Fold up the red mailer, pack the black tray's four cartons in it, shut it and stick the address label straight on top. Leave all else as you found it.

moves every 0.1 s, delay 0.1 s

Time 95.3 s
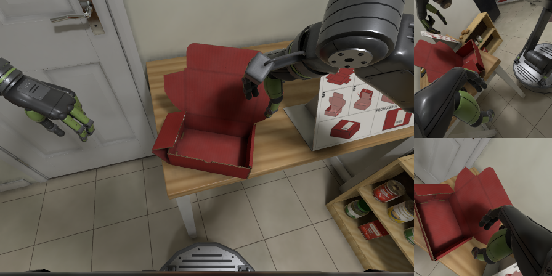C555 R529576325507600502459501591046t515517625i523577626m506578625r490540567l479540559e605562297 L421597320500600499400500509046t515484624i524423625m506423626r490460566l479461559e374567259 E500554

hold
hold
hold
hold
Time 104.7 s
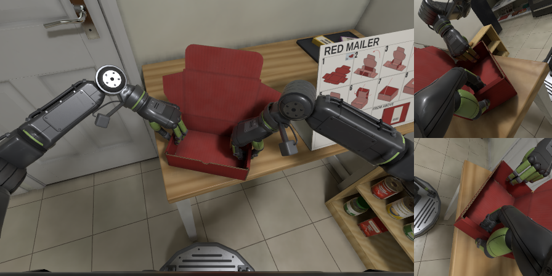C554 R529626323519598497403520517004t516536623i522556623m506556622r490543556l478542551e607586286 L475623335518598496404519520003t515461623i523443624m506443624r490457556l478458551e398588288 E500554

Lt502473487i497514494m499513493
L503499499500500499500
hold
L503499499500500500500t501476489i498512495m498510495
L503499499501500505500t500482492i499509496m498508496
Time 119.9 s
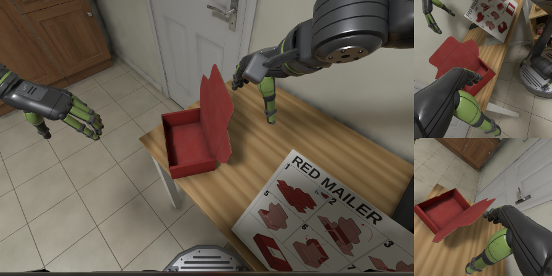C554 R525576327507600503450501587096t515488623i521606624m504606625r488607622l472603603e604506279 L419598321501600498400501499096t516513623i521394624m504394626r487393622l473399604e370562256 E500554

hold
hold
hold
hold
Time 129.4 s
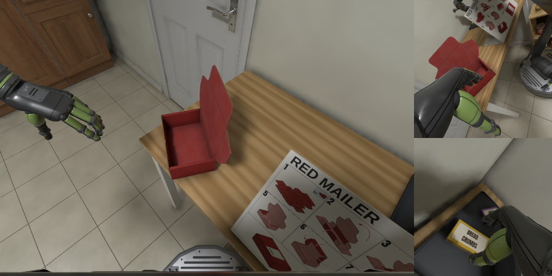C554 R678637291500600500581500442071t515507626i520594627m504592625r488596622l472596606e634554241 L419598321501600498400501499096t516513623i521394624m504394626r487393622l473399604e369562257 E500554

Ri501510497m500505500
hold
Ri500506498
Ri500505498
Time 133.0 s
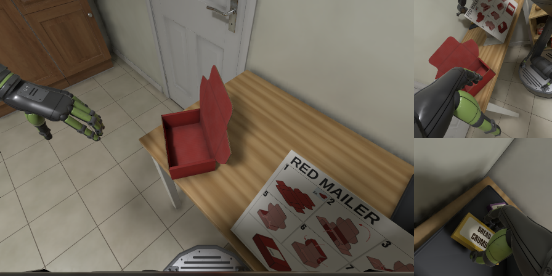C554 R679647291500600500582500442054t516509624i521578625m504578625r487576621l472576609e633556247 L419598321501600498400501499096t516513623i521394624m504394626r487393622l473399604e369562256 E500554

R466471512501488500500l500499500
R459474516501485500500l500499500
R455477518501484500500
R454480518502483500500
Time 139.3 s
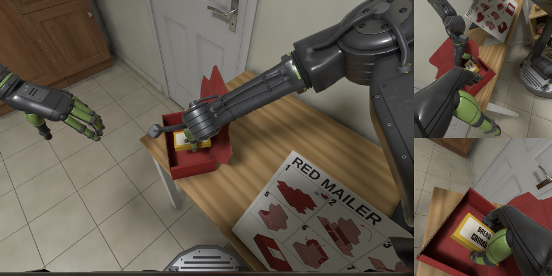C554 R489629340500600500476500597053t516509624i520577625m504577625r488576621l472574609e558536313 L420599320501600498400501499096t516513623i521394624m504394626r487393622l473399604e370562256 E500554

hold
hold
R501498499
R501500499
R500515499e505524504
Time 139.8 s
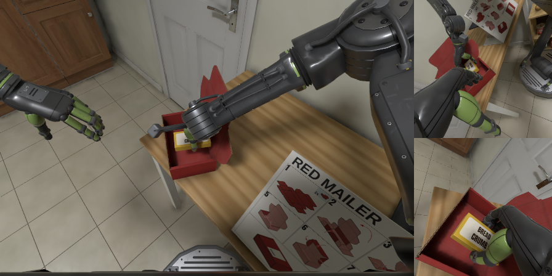C554 R489629340500600500476500597053t516509624i520577625m504577625r488576621l472574609e557534313 L420598320501600498400501499096t516513623i521394624m504394626r487393622l473399604e370562256 E500554

R500533499e510551507
R502539499e512557504 Le500496501
R502536500e509552499
R501530499e507543497 Le501505502
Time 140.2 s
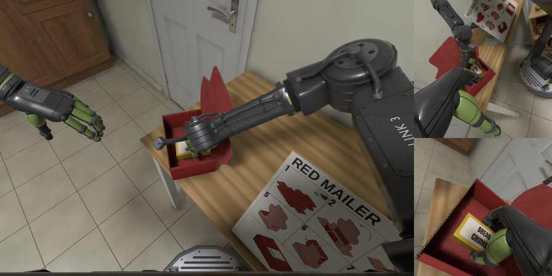C554 R489643340500600500476501597053t516509624i520577625m504577625r488576621l472574609e560551315 L420599320501600498400501499096t516513623i521394624m504394626r487393622l473399604e370561256 E500554

R501520499t500510500i500494499m501497499l500499500e505532496
R501513498t500504500i500498500m500499500r500499500e503521497
R501505499t500499500i500501500m500501500r500501500l500501500e502511498
R501501500t500497500i500503500m500503500r500503500l500504500e503508498
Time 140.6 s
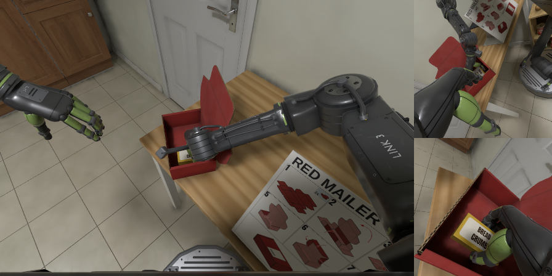C554 R488651340500600500476500597054t516508624i520578626m504577625r488576621l472574609e563565313 L420598320501600498400501499096t516513623i521394624m504394626r487393622l473399604e370562256 E500554

Rt500496500i500505500m500505500r500506500l500506500e501503499
Rt500493500i500510500m500511500r500512500l501513500
Rt500498500m500509500
Rt499501500l501506500
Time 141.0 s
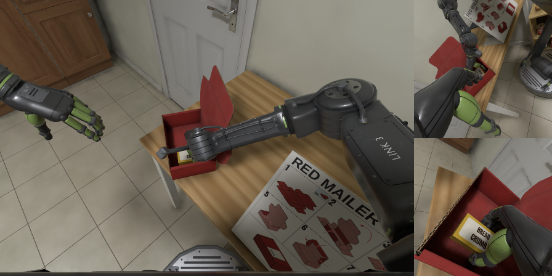C554 R488652340500600500476500597069t516502624i520586626m504586625r488586621l472586609e563568313 L420599320501600498400501499096t516513623i521394624m504394626r487393622l473399604e370562256 E500554

R501492499
R501480499t500502500l500501500
R501466499l500502499e505478503
R501455498t500501500e507470503
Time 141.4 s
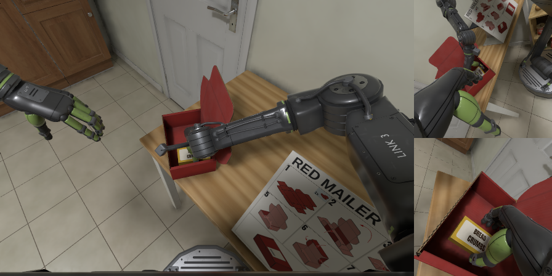C554 R488646340500600500476500597069t515504624i520589626m504589625r488589621l473589609e564565313 L420599320501600498400501499096t516513623i521394624m504394626r487393622l473399604e370562256 E500554

R501448497e508466502
R501445496499501500500e506465500 Le500501500
R502445494498503500500e505467499
R504446492497504501500e506468497
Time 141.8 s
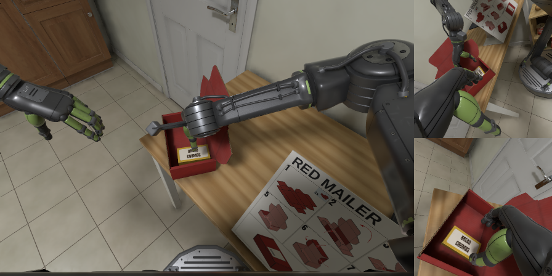C554 R489624340500600500478500597069t515505624i520589626m504589625r488589621l473591608e567551314 L420599320501600498400501499096t516513623i521394624m504394626r487393622l473399604e370562256 E500554

R506447491496505501500e509467495
R509447491495505501500e510469493
R514447491495505501500
R519449491495506501500
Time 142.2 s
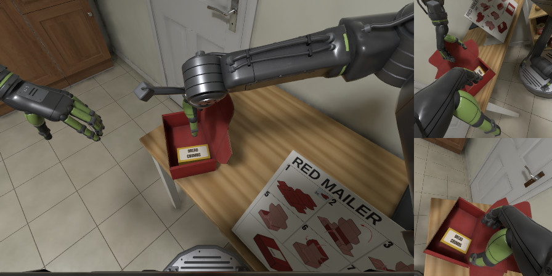C554 R491600336498600494485506599069t515505624i520589626m504589625r488589621l473591608e572536312 L420598320501600498400501499096t516513623i521394624m504394626r487393622l473399604e370562256 E500554

R526453493495506501500
R534458496495506502500
R542467499494505503500e538489481
R549478502495504503500
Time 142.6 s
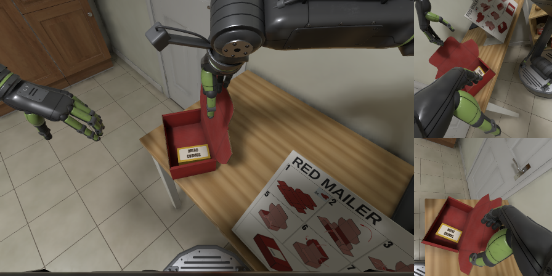C554 R504581334495599487494513599069t515505624i520589626m504589625r488589621l473591608e583527306 L420598320501600498400501499096t516513623i521394624m504394626r487393622l473399604e370562256 E500554

R553488505496503502500r500501500l500501500
R554496506496502502500
R554502507496502502500m500501500
R554507508497502502500e536515473
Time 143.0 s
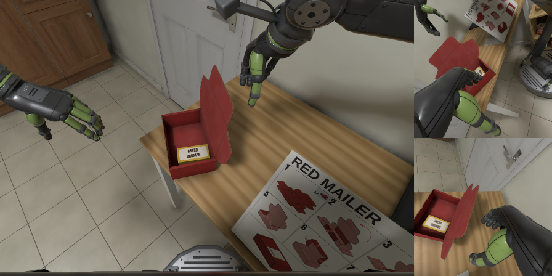C554 R526577336490598480498519598069t515505624i520589626m504589625r488590621l473592608e602529296 L419598320501600498400501499096t516513623i521394624m504394626r487393622l473399604e370562256 E500554

R553510508498501502500e532514472
R553512507498501501500e528514472
R553514507498502501500t500499500i501501500
R552516506498502502500
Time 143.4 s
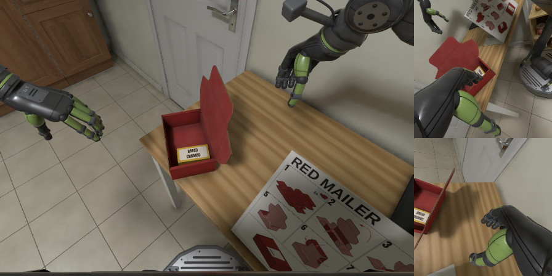C554 R549582340487596477499523597069t515505624i521589626m504589625r488590621l473592608e617536283 L419599320501600498400501499096t516513623i521394624m504394626r487393622l473399604e370562256 E500554

R552516506498502502500i500501500
R551517505498503502500
R551518504499503501500t500499500m500501500r500501500l500501500
R550519503499503501500
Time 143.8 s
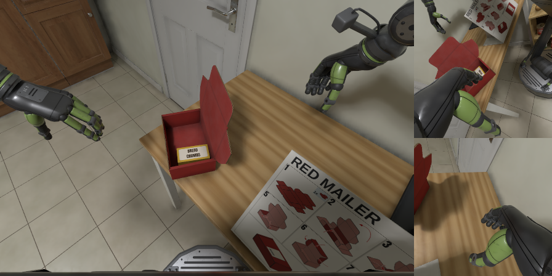C554 R572589343483595474502526596071t515504624i521590626m504589625r488590621l473592608e626543271 L419598321501600498400501499096t516513623i521394624m504394626r487393622l473399604e370562256 E500554

R550520501499504501500i500501500
R550521500499505501500e508507480
R550521499499506502500m500501500r500501500e506504483
R549520497500507502500
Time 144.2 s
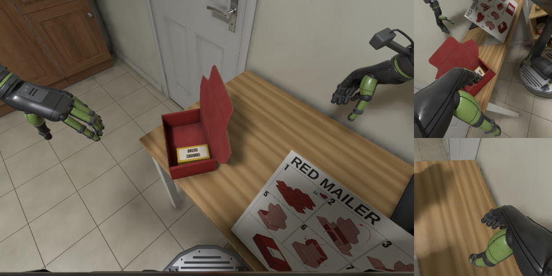C554 R594599343479594474508528596072t515503624i521591626m504590625r488591621l473592608e630548262 L419598321501600498400501499096t516513623i521394624m504394626r487393622l473399604e369562256 E500554

R549521494500508501500
R549521492499509501500
R549521489499510501500t500499500l500501500
R548521486500511501500
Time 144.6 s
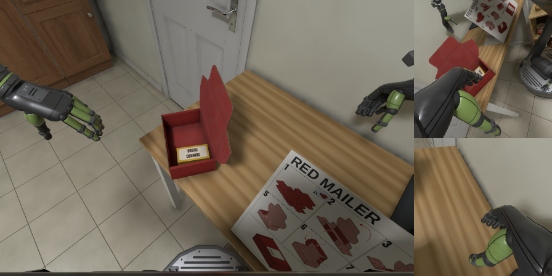C554 R615608341473593476519530594072t515503624i521591626m504591625r488591621l473592608e632550255 L419598321501600498400501499096t516513623i521394624m504394626r487393622l473399604e369562256 E500554

R547520483500513500500i500501500m500501500r500501500l500501500
R546520480500514500500
R545519477500515500500
R544518474500516499500
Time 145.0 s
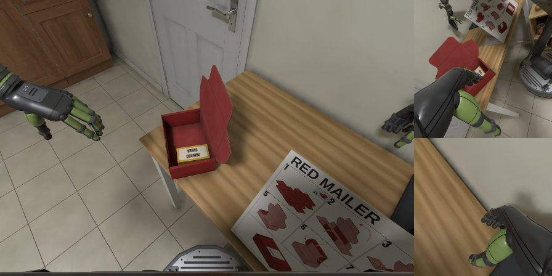C554 R636618334468593481537531588074t515503624i521591626m504592625r488592621l473592608e633552248 L419598321501600498400501499096t516513623i521394624m504394626r487393622l473399604e369562256 E500554

R542517471501516498500t500499500l500502499
R541517469501517498500
R539515466500518497500i500501500r500501500
R538513464499518496500l499503499
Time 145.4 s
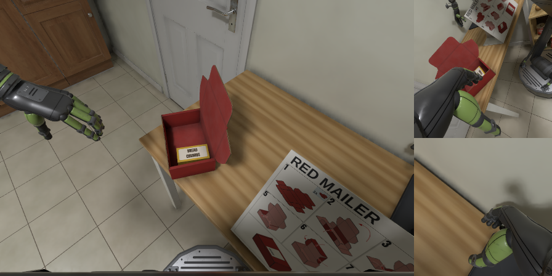C554 R655626321466594490559529576075t515502624i521592626m504592625r488592621l473591608e634553239 L419598321501600498400501499096t516513623i521394624m504394626r487393622l473399604e369562257 E500554

R536511462499518495500
R535509461498518493500e499500477 Le500500499
R533507460497517492500
R532505459497516491500
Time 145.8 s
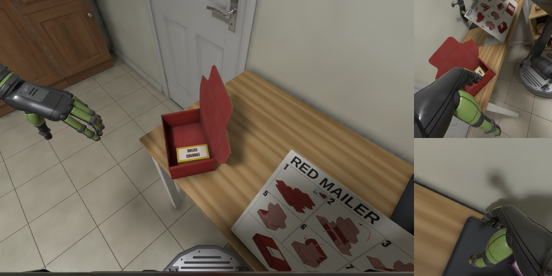C554 R671631305473596496579525556075t515502624i521592626m504592625r488593621l472594607e634552229 L419598321501600498400501499096t516513623i521394624m504394626r487393622l473399604e369562257 E500554

R531504457495515489500
R530501457494513488500
R528501458493512488500
R527502458492511487500e499500489
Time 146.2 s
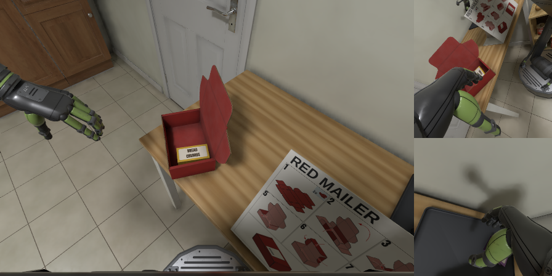C554 R686633286488599493592514536075t515502624i521592626m504592625r488593621l472594607e633551221 L419598321501600498400501499096t516513623i521394624m504394626r487393622l473399604e369562257 E500554

R523505463492509488500e499501494
R518510470492506490500
R511510480494503493500
R504505492
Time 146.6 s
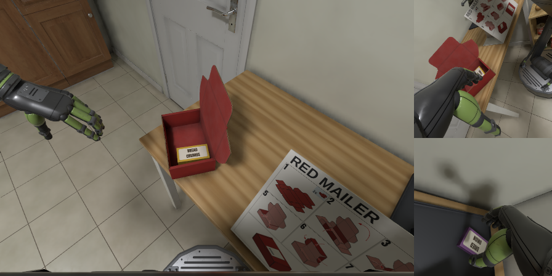C554 R696637271503598483597502524075t515502624i521592626m504592625r488593621l472594607e632550219 L419598321501600498400501499096t516513623i521394624m504394626r487393622l473399604e369562257 E500554

hold
hold
R499498500
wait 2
R498498500
hold
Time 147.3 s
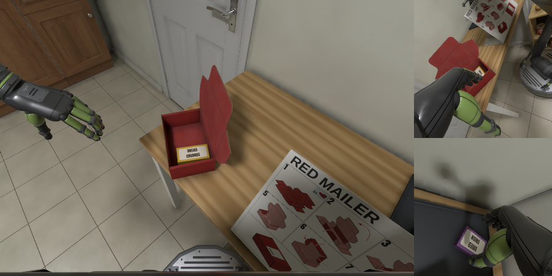C554 R696638270504598482597500524075t515502624i521592626m504592625r488593621l472594607e632550219 L419598321501600498400501499096t516513623i521394624m504394626r487393622l473399604e369562257 E500554

hold
hold
R502513497496501499500
R504527493493501498500
R503528493495501498500
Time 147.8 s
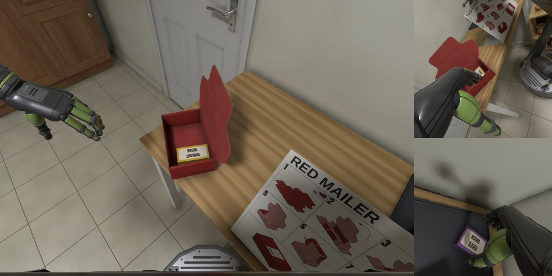C554 R697640270504598479597501523075t515502624i521592626m504592625r488593621l472594607e633550221 L419598321501600498400501499096t516513623i521394624m504394626r487393622l473399604e369562257 E500554

R502522494t500505500i500496500m500495500r500494500l500495502
R500516495
R499510496500500500500t500505500i500496500m500495500r500494500l500495501
R499504498t500504500i500496500m500495500r500495500l500496500
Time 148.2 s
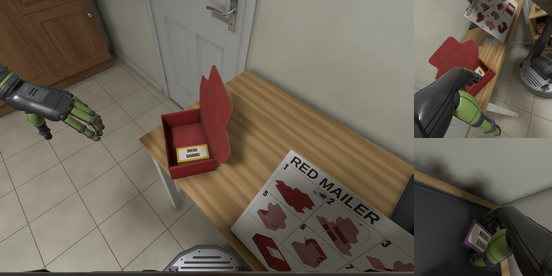C554 R698651267505597475598500522068t515505624i521589626m504588625r488588621l472590609e634552229 L419598321501600498400501499096t516513623i521394624m504394626r487393622l473399604e369562257 E500554

R499501499t500504500i500496500m500495500r500495500l500496500
Rt500504500i500495500m500495500r500495500l500495500
Rt500504500m500495500r500495500l500495500
Rt500504500i500495500m500495500r500495500l500495500
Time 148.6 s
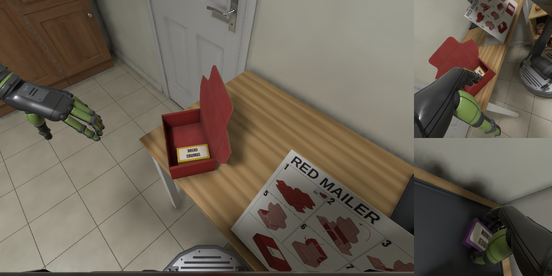C554 R698651266506597475598500522060t515510624i521588625m504582625r488582621l472584609e634553230 L419598321501600498400501499096t516513623i521394624m504394626r487393622l473399604e370562257 E500554

Rt500504500i500495500m500495500r500495500l500495500
Rt500499500m500501500r500495500l500495500
R498499499t500501500i500498500m500500499r499500500l500501500
R498491501t500507500i500496501m500499500l500502500
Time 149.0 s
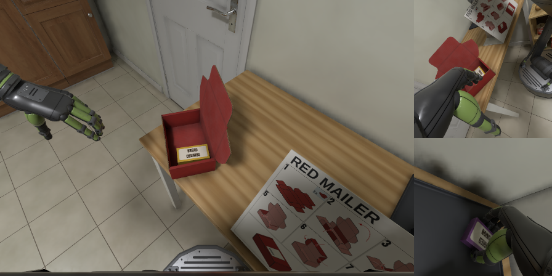C554 R698652267506597475598499522057t515511624i521587625m504579625r488577622l472577609e634553230 L419598321501600498400501499096t516513623i521394624m504394626r487393622l473399604e369562257 E500554

R498479504t500511499i500494500m500497500r500499500
R497467507t500512499i500495500m500496500
R495459508t500511499i500495500m500493499l500499500
R490458509503498501500t499511499i500495500m500491499r501497499l500497500e496496474
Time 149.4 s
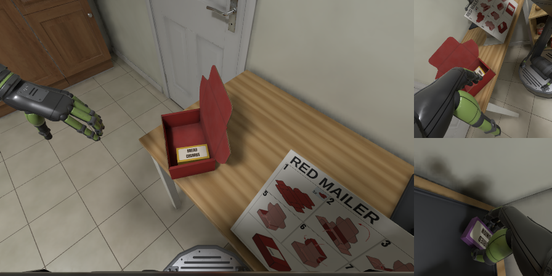C554 R697644268506597475598500522051t516515624i521582625m504580626r487579622l472579609e633551225 L419598321501600498400501499096t516513623i521394624m504394626r487393622l473399604e369562257 E500554

R483461509506497502500e494498471
R474467509507497502500i500497500
R470475507506497502500t499512498r500498500
R480486504503498501500
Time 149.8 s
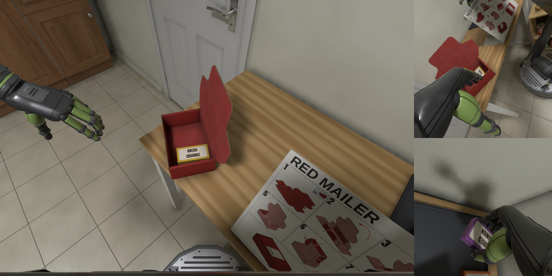C554 R690627273504598482597500525050t516514625i520580626m504578626r488578621l472576609e631549213 L419598321501600498400501499096t516513623i521394624m504394626r487393622l473399604e369562257 E500554

R492495501
hold
hold
hold
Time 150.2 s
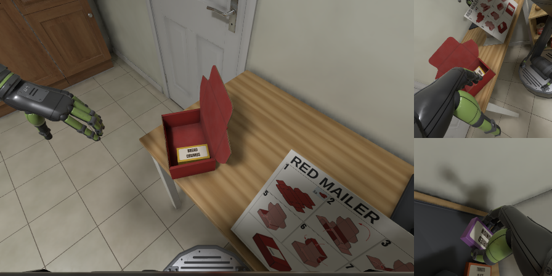C554 R685624274504599485596500527050t516514624i520580626m504578626r487578621l472576609e630548209 L419598321501600498400501499096t516513623i521394624m504394626r487393622l473399604e369562257 E500554

hold
B499502505
B494508519
B488515537
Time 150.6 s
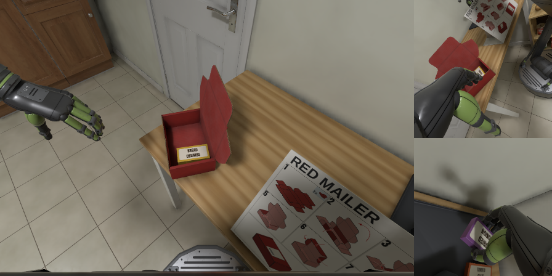C554 R685624274504599485596501527050t516514624i520580626m504578626r487578621l472576609e629548209 L419598321501600498400501499096t516513623i521394624m504394626r487393622l473399604e369562257 E500554

B483520551
Rt498512499m501493498 B482522556
B483521551
B487516539
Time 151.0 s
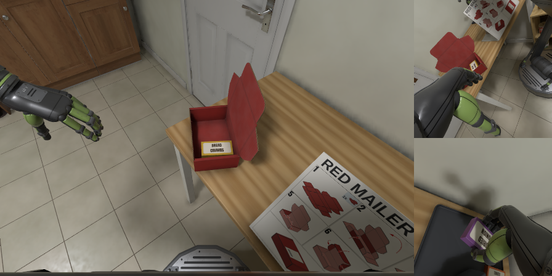C554 R685624274504599485596500527050t516514624i520580626m504578626r487578621l472576609e629548209 L418598320501600498400501499096t516513623i521394624m504394626r487393622l473399604e369562256 E500554

B493509521
hold
hold
hold
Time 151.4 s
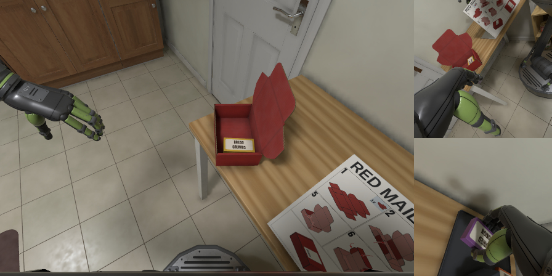C554 R686624274504599485596500527050t516514625i521580626m504578626r487578621l472576609e631548210 L420598321501600499400501499096t516513623i521394624m504394626r487393622l473399604e371562258 E500554

hold
hold
hold
hold
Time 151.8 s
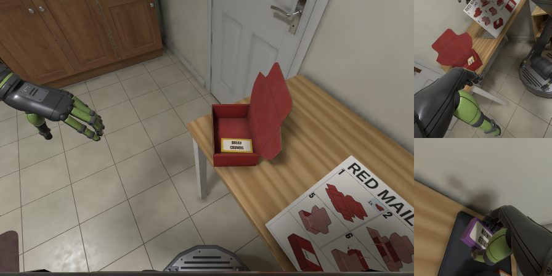C554 R685624274504599485596501527050t516514625i521580626m504578626r487578621l472576609e629548209 L419598321501600498400501499096t516513623i521394624m504394626r487393622l473399604e369562257 E500554

hold
hold
R498499503501499500500
R489498516503495501500
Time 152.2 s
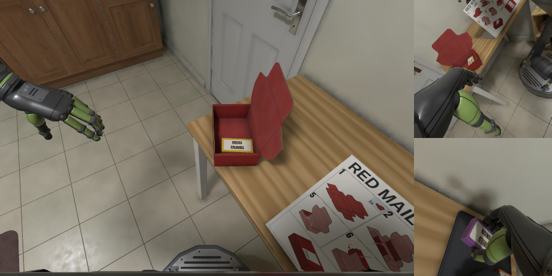C554 R685624274504599485596500527050t516514625i521580626m504578626r487578621l472576609e630548209 L419598321501600498400501499096t516513623i521394624m504394626r487393622l473399604e369562257 E500554

R480497532506490502500
R474498542508487503500
R472499544509485503500
R471498544509484504500
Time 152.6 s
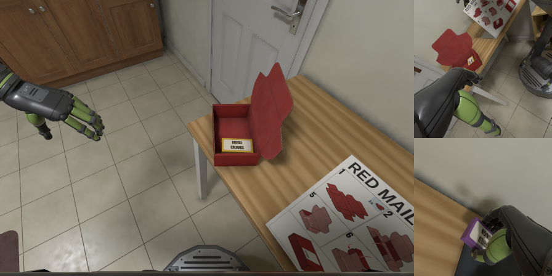C554 R678624287502600493592501539050t515514625i521580626m504578626r487578621l472576609e630549212 L419598321501600498400501499096t516513623i521394624m504394626r487393622l473399604e369562257 E500554

R472498544509485505500
R471498544509484506500
R471497543508484506500e505506518
R471496543507484507500e504507521
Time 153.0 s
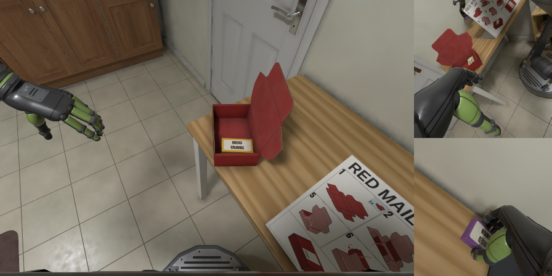C554 R665624307495600506580500560050t515514625i521580626m504578626r487578621l472576609e632550218 L419598321501600498400501499096t516513623i521394624m504394626r487393622l473399604e369562257 E500554

R470495543506484507500
R469494542505484507500
R468492542505483507500
R467490541504483507500
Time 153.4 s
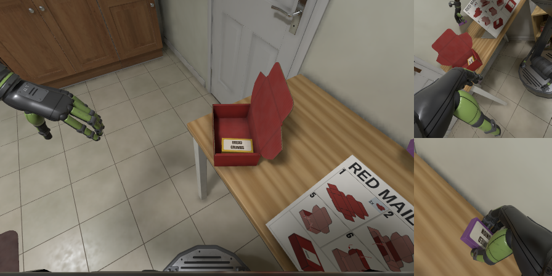C554 R651622326482598512562502578050t515514625i521580626m504578626r487578621l472576609e634552229 L419598321501600498400501499096t516513623i521394624m504394626r487393622l473399604e369562257 E500554

R466489540502483507500
R465487538501483506500
R463484536500483506500
R461482534498484505500
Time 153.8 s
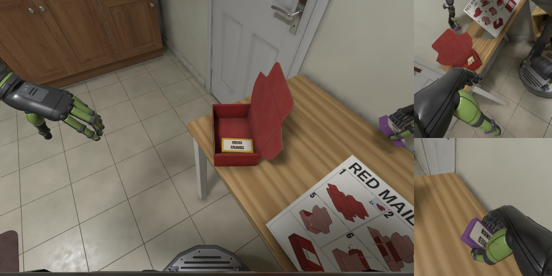C554 R636618344469595509540505592050t515514625i521580626m504578626r487578621l472576609e634553244 L419598321501600498400501499096t516513623i521394624m504394626r487393622l473399604e369562257 E500554

R460479532498484503500e492498539
R459477529497485501500e490495538
R458475526496486500500e487494538
R457474523496487499500e485493535
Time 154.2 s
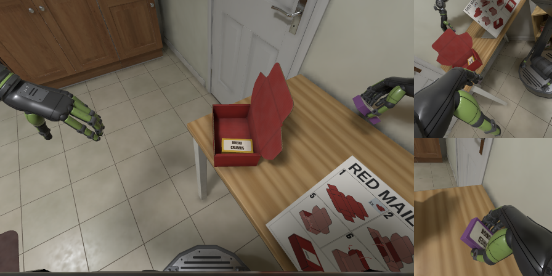C554 R619610358463593497516510598050t515514625i521580626m504578626r487578621l472576609e630553260 L419598321501600498400501499096t516513623i521394624m504394626r487393622l473399604e369562256 E500554

R456473520496489497500e484489534
R455472517495492496500e483487531
R455471514495494495500e481484532
R454470511495496493500
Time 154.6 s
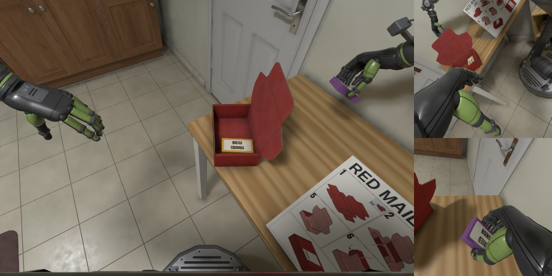C554 R600599367468593484500517599050t515514625i521580626m504578626r487578621l472576609e624548275 L419598320501600498400501499096t516513623i521394624m504394626r487393622l473399604e369562256 E500554

R453471508495498492500
R452471506496500491500
R451472504496502491500
R450474501496505490500e470474523
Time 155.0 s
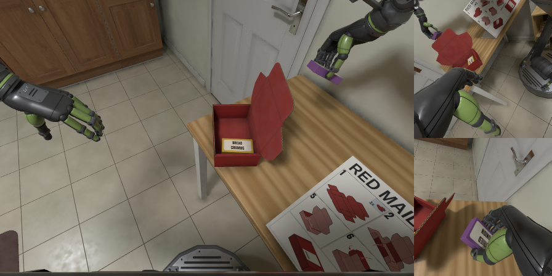C554 R580587371480595476499524597050t515514625i521580626m504578626r487578621l472576609e615540287 L419598320501600498400501499096t516513623i521394624m504394626r487393622l473399604e369562256 E500554

R450476500496506489500e464472524
R449479499496507488500e458475525
R447484497497508488500e454479525
R446494496498508487500e451483522
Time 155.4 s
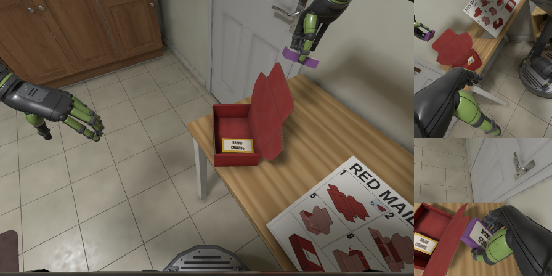C554 R558576372494596471512529595050t515514625i521580626m504578626r487578621l472576609e599528297 L419598320501600498400501499096t516513623i521394624m504394626r487393622l473399604e370562256 E500554

R448505495500506486500
R454520495502502488500
R462533495504498490500
R473543496506495492500
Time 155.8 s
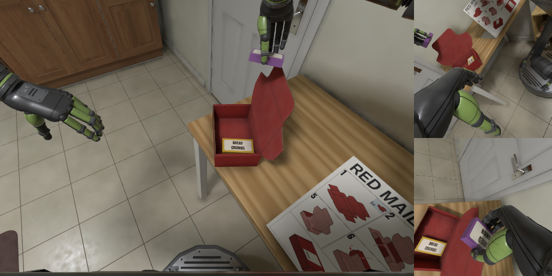C554 R536579370510595471525526593050t515514625i521580626m504578626r487578621l472576609e580524306 L419599320501600498400501499096t516513623i521394624m504394626r487393622l473399604e370562256 E500554

R480548496508492494500e486515509
R486551497508490496500e492517507
R489552497508489498500e495521507
R492552497508489498500e497523506
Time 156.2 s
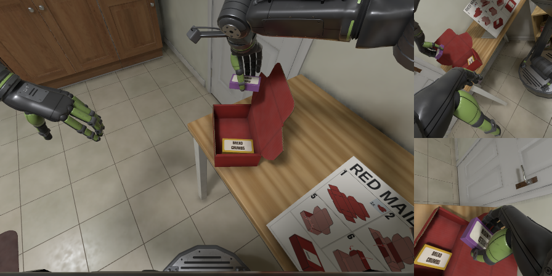C554 R526600370523596483517513598050t515514625i521580626m504578626r487578621l472576609e573531310 L420598320501600498400501499096t516513623i521394624m504394626r487393622l473399604e370562256 E500554

R495550498508489499500
R497547498506491500500
R500540498505493500500
R501523499
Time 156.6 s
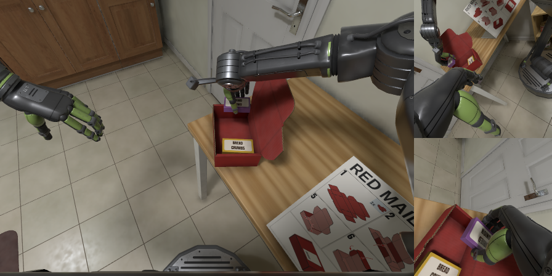C554 R523623369526596497501503600050t515514625i521580626m504578626r487578621l472576609e573541312 L419598320501600498400501499096t516513623i521394624m504394626r487393622l473399604e370562256 E500554

hold
hold
hold
hold
